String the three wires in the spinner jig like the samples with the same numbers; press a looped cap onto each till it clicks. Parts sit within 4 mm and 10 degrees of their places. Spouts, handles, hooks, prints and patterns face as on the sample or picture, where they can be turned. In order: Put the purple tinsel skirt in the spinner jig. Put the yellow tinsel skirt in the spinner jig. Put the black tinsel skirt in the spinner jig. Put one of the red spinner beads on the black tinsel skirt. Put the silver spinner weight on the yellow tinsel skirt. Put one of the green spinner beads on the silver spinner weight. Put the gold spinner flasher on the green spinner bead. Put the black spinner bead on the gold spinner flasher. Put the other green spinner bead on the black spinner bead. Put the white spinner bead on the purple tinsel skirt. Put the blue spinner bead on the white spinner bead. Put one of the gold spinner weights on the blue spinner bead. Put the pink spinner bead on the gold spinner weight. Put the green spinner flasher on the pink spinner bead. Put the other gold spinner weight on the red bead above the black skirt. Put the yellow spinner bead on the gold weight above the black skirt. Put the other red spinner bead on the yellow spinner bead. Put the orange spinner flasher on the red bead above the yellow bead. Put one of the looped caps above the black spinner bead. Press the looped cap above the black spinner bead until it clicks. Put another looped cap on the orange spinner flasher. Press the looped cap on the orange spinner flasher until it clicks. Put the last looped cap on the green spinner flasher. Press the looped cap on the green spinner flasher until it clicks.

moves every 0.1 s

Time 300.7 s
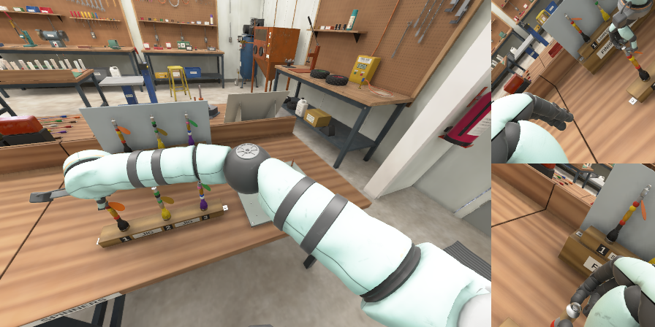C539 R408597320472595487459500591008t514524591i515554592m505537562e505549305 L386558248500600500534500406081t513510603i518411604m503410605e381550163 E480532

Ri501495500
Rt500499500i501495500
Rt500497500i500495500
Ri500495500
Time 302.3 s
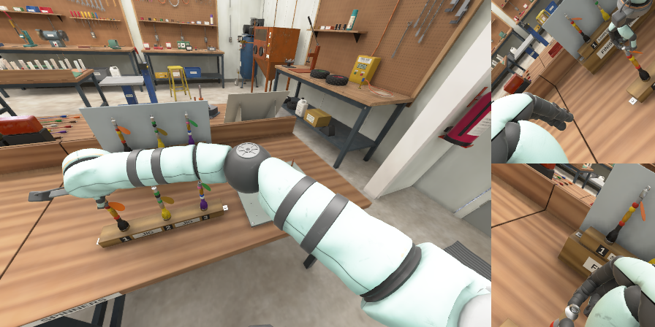C539 R408596320472595487459500591005t514525590i515548592m505537560e505548305 L386558248501600500534500406081t513510603i518411604m503410605e381550163 E480532

hold
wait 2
R501497499i500501499
R501496499t500497501i499506500m500500502
R503496500t500496501i499509500
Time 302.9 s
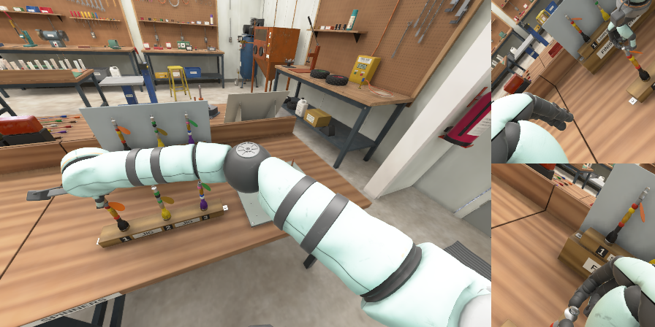C539 R408595320472595487459500591008t514523590i515552592m505537561e505548305 L386558248501600500534500406081t513510603i518411604m503410605e381550163 E480532

R506495501i499508500
R510492503t500498500m500500501
R518485506
R526480509500501500500
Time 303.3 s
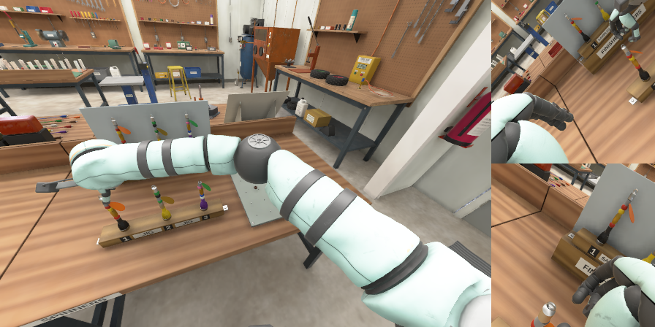C539 R413591322472595487459500591014t514521591i514558591m505537562e510546308 L386558248501600500534500406081t513510603i518411604m503410605e381550163 E480532

R536481511500503500500
R545485511500505500500
R550492511500506501500e543488520
R551497510500507501500
